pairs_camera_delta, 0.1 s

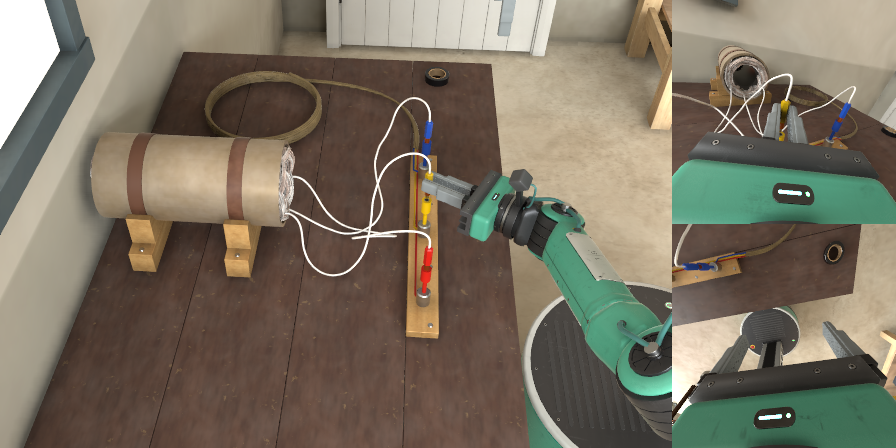R 295 -379 1351, 2 70 72, 9 -71 69, 110. L 155 -66 1223, -84 -39 38, 54 -60 59, 11. Base. Camera 968, -1 -70 -72

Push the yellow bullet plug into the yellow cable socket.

R: position x=+0 y=+0 z=+0 | L: position x=+1 y=+5 z=+4 rotation rx=+0.0 ry=+0.0 rz=+0.0 grip=-11 | base forward=+0 left=+0 turn_left=+0.0
